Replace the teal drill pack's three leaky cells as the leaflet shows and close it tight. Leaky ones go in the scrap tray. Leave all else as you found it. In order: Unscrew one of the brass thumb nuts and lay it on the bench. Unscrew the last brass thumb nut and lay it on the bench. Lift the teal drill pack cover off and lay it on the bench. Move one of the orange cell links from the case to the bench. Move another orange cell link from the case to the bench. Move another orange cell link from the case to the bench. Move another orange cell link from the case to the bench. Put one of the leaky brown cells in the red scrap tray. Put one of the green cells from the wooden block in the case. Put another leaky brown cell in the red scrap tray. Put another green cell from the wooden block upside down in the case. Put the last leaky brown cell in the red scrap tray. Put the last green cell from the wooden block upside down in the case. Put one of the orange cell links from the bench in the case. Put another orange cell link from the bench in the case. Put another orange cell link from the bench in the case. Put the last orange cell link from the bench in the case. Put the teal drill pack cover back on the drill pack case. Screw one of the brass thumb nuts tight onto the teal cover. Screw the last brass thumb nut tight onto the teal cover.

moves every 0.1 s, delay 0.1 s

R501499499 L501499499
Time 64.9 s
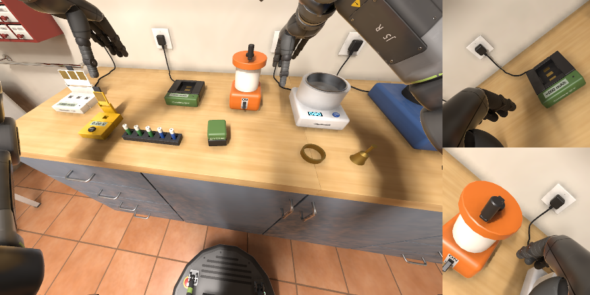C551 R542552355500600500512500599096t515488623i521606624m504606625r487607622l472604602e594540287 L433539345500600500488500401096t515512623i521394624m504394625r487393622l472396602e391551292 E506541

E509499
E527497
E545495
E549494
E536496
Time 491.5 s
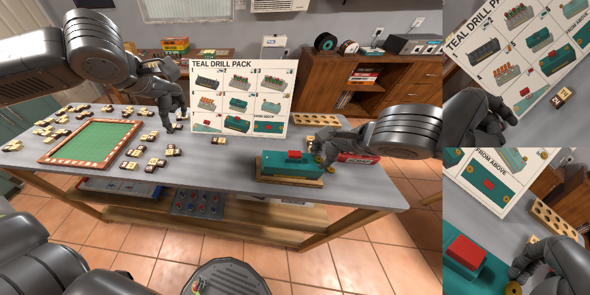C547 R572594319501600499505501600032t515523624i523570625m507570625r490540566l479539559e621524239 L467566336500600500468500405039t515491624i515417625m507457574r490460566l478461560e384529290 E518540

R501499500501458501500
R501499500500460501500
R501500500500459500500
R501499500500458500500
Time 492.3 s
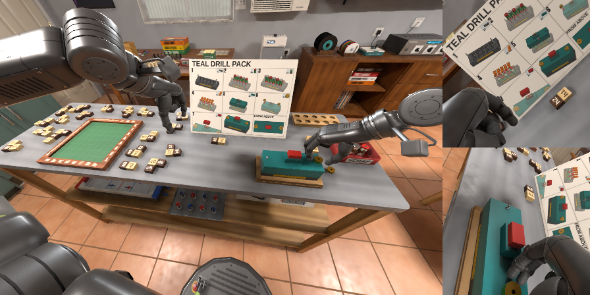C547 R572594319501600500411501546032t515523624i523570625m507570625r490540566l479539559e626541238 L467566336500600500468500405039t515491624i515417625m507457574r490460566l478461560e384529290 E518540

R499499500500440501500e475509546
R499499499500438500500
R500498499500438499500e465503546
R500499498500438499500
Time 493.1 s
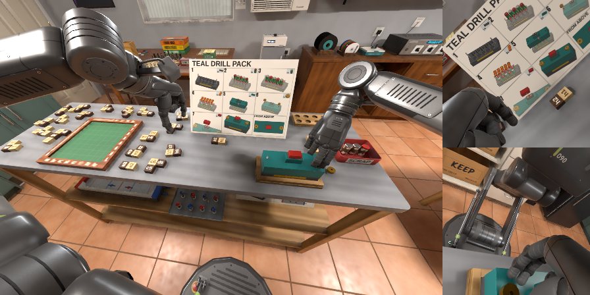C547 R572594318499600500444500417032t515523624i523570625m507570625r490540566l479539559e606546268 L467566336500600500468500405039t515491624i515416625m507457574r490460566l478461560e384529289 E518540

R501499499500494499500
hold
hold
R501499499500501499500t500502500i500499500m500498500
R501499499500502499500t500505500i500496500m500495500
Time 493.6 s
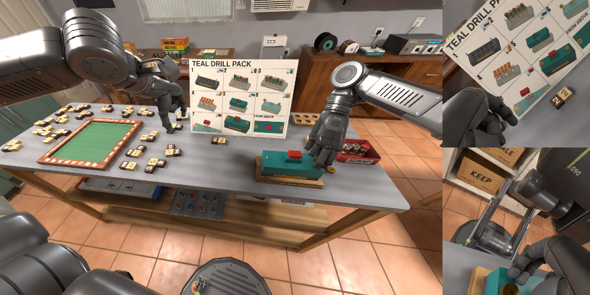C547 R572594319499600500452500412032t515523624i523570625m507570625r490540566l479539559e604546270 L467566336500600500468500405039t515491624i515417625m507457574r490460566l478461560e384529289 E518540

hold
R501499499500502500500t500505500i500496500m500495500
R501499498500502500500t500504500i500496500m500495500
R501499498500504500500t500499500m500495500
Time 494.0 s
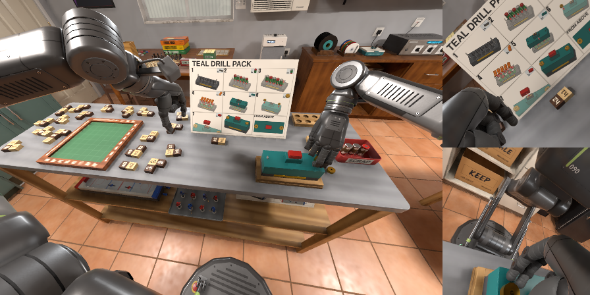C547 R572594319500600500450500413023t515528624i523566625m507565625r490540566l479539559e604546270 L467566336500600500468500405039t515491624i515417625m507457574r490460566l478461560e384529289 E518540

R501499498500509500500t500499500i500496500m500495500
R501499499501517500500i500496501m500501500e510499491
R501500499501530500500
R501500499501543500500t501505499i500499500m499496499e526497475
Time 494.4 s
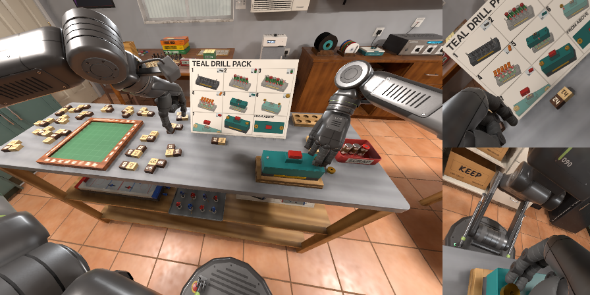C547 R572594319501600500441500419020t514527625i523562626m507562626r490540566l479539559e606546269 L467566336500600500468500405039t515491624i515417625m507457574r490460566l478461560e384529289 E518540

R501500499500551501500t502512497i499496498m499492498r500500498l500501498
R501499499500553501500t502518495i499494497m499490497r500500497l501500497
R501498499501553501500t502518495i499493497m500490496l501500497e531498459
R501498499501553500500i499492497m500489495r500500497l501501497
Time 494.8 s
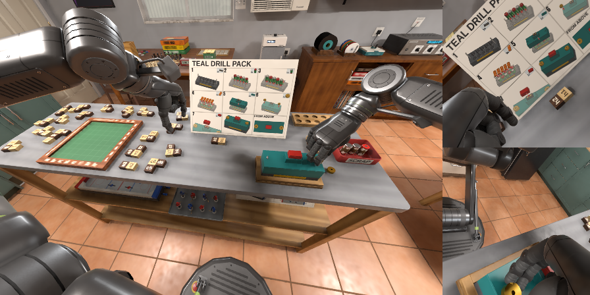C547 R572594319501600499403500475017t515529624i523561625m506562626r490540563l479539557e619545254 L467566336500600500468500405039t515491624i515417625m507457574r490460566l478461560e384529289 E518540

R501498499501553500500r500500497l501500498e524490457
R500498498501553501500l500500498
R500498498501552501500i499493498r500500497l500500498e514482464
R500498499501551501500
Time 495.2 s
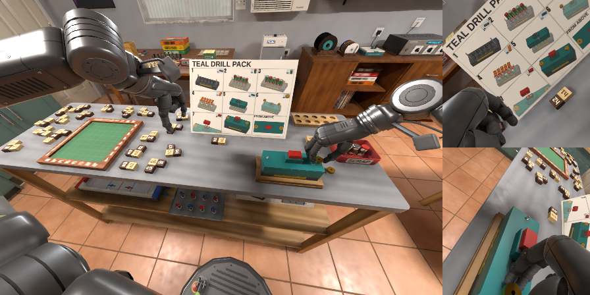C547 R572594319501600500406501534017t515530624i524561625m506562626r490540561l479539555e625543243 L467566336500600500468500405039t515491624i515417625m507457574r490460566l478461560e384529289 E518540

R500498499501548500500r500501497l500501498e501470478
R500499499501544500500
R500498499500541500500
R500498498500541500500r500501499l500501499e492479500
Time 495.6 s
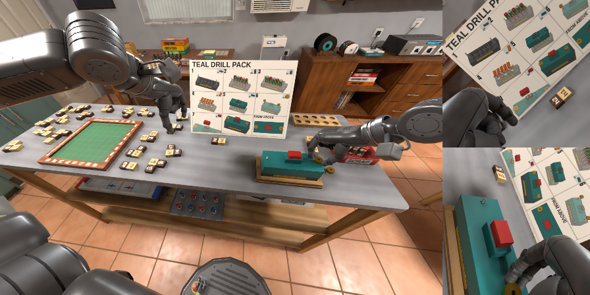C547 R572594319500600500443500582017t514530624i524561625m507562626r490541558l479540552e626534234 L467566336500600500468500405039t515491624i515417625m507457574r490460566l478461560e384529290 E518540

R500499498500541500500e495493506
R500499499500544500500e497502512
R501499499500549500500m499488495r499501499l500501499
R501498499500552499500
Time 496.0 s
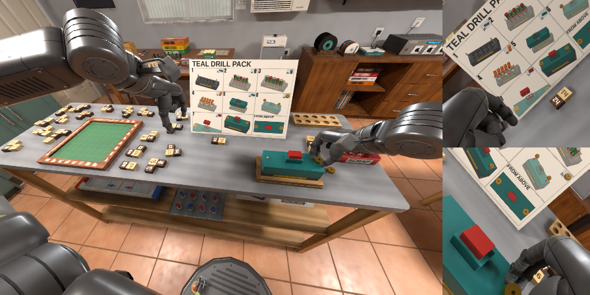C547 R572594319499600500501500600017t515530624i524561625m507562626r490541557l478541551e623529237 L467566336500600500468500405039t515491624i515416625m507457574r490460566l478461560e384529290 E518540

R500498499500553499500
R500499499500554499500e469482540
R500499499500554500500
R500498499500553500500t500515495i499495498m500490495r500501500
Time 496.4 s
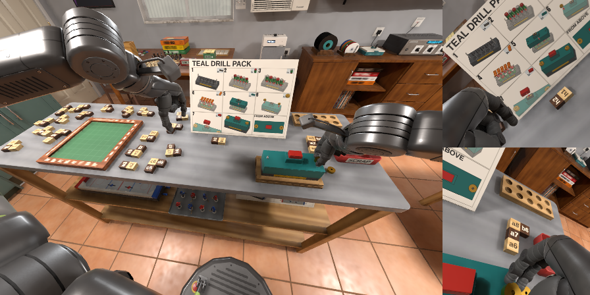C547 R572594319500600500564500577017t515529624i524561625m506561626r490542556l478542551e613524251 L467566336500600500468500405039t515491624i515417625m507457574r490460566l478461560e384529289 E518540

R500499499500552500500t500513496m500490496e463491536
R500498499500553499500i499496499m500491496e463491532
R500498499500553499500t501514496m499490496
R500499498500553500500t502516495i499495498m499489495e471502525
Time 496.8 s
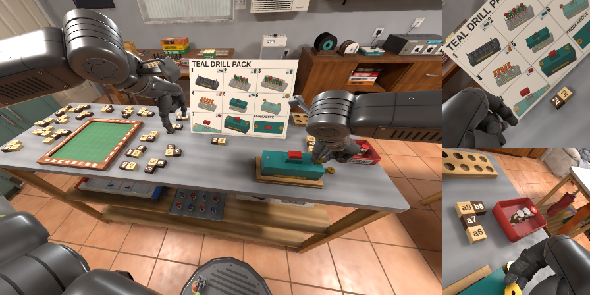C547 R572594319500600500596500527017t514529624i524561625m507562626r490543556l478542551e603521261 L467566336500600500468500405039t515491624i515416625m507457574r490460566l478461560e384529289 E518540

R500499498500552500500t502517495i499494498m499488495e470498521
R500498499500545500500
R500498499500536500500e481499512
R501498499500523500500
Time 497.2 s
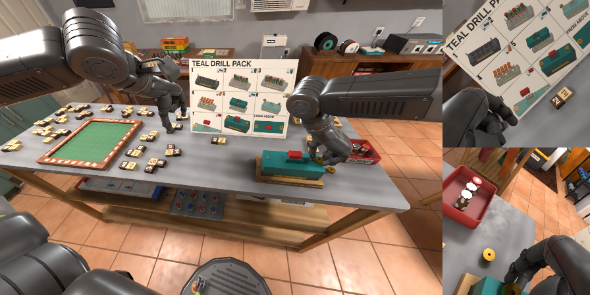C547 R572594318500600500590500457017t515530624i524561625m507562626r490543556l478542551e592522270 L467566336500600500468500405039t515491624i515417625m507457574r490460566l478461560e384529289 E518540

Rt501512497i499497499m499490496
hold
hold
hold
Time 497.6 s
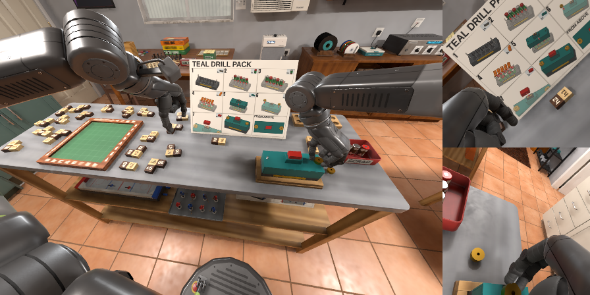C547 R572595319500600500583499444017t514529624i524561625m506561626r490543556l478542551e590522271 L467566336500600500468500405039t515491624i515417625m507457574r490460566l478461560e384529289 E518540

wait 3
Rt500508498i499498499m500493497
R501498498500499500500t500502500i500499500m500498500
R500498498500498500500t500499500i500501500m500501500
Rt500499500i500502500m500502500
R500499499500498501500t500499500i500502500
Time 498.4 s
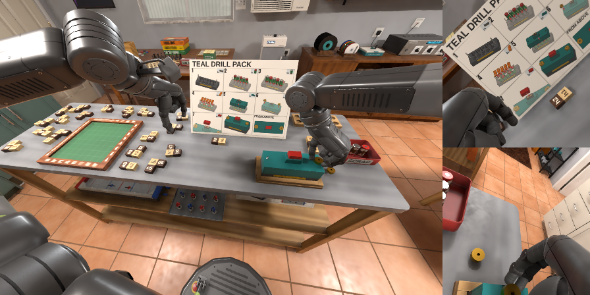C547 R572594319501600500584499445020t514527625i524562625m506562626r490543556l478542551e591522271 L467566336500600500468500405039t515491624i515416625m507457574r490460566l478461560e384529289 E518540

R501499499500496501500t500498500i500503500m500502500e499496498
R501499499501489500500t500494499i500506500m500508499r500499502l500499501
R501499498501480500500t500496500i500506500m500507499r500497503l501497503
R500499498500464500500t501498500r500498506l501498506
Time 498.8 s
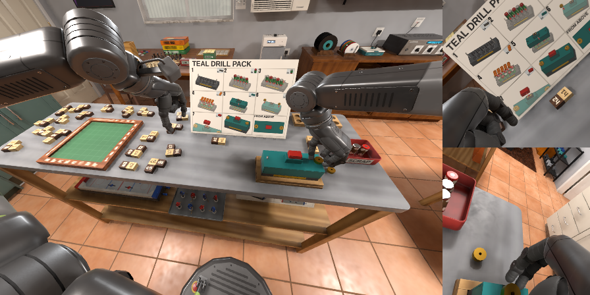C547 R572594319500600500587500451026t514525624i524566625m506566626r490543556l478542551e590520270 L467566336500600500468500405039t515491624i515417625m507457574r490460566l478461560e384529289 E518540

R501499499500450500500i500502500m500501500r500499504l501498505
R501499499500441500500l500500502e525489474
R501499499500439500500r500500502l500500502
R500498498500439500500
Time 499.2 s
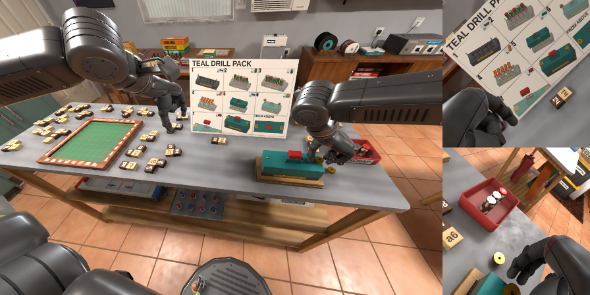C547 R572594319500600500600500506033t515523624i524570625m506571625r490540562l478539556e597517264 L467566336500600500468500405039t515491624i515416625m507457574r490460566l478461560e384529289 E518540

R500499498500439500500r500500502l501499502e541505460
R501499498500439501500r500500502l501500502
R501499499500439501500r500500502e541516455
R501498499501442501500r500500502
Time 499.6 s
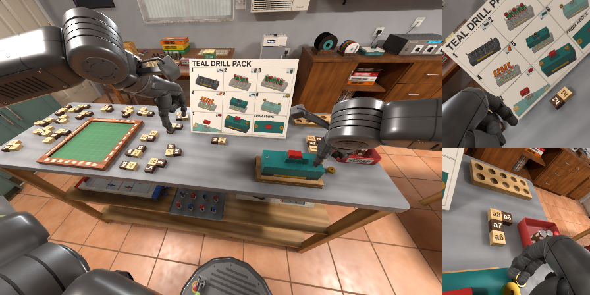C547 R572594318500600499558501582033t515523624i524570625m506571625r490540565l479539559e615520245 L467566336500600500468500405039t515491624i515417625m507457574r490460566l478461560e384529289 E518540

R501499499501446500500e528519465
R501500499501451501500
R501499500500455501500
R501499500500458501500
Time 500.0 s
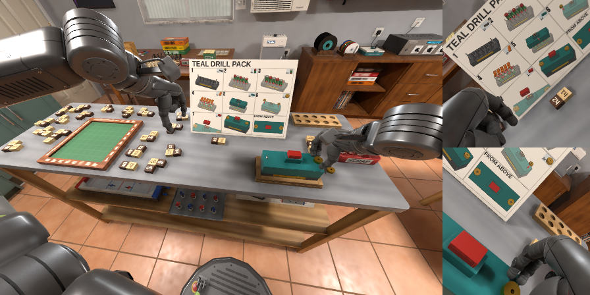C547 R572594319501600500492500600033t515523624i524570625m506571625r490540566l479539559e623527235 L467566336500600500468500405039t515491624i515417625m507457574r490460566l478461560e384529290 E518540

R501499500500459501500e514534495
R500499500501458501500e514545501
R501500499500457501500e509547508
R501500499500454500500
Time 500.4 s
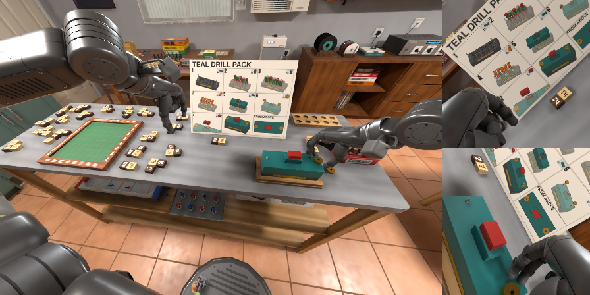C547 R572594319500600500442500581033t515523624i524570625m506571625r490540566l479539559e628541235 L467566336500600500468500405039t515491624i515417625m507457574r490460566l478461560e384529290 E518540

R501499499500450500500
R500499500500446500500
R499499500500442500500e481512541
R499499500500439500500
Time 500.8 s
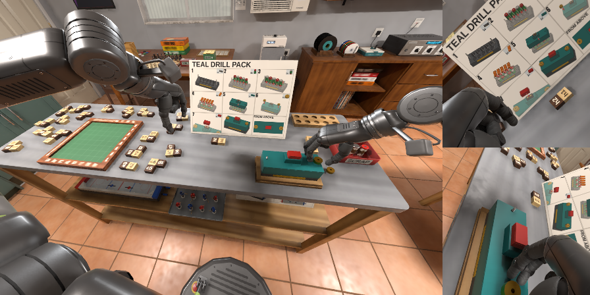C547 R572594319500600500408500539033t515523624i524570625m506571625r490540566l479539559e626548242 L467566336500600500468500405039t515491624i515416625m507457574r490460566l478461560e384529290 E518540

R499499499501438500500e469503548
R500499499500438500500
R500499498500438499500e461497546
R500500499500443499500
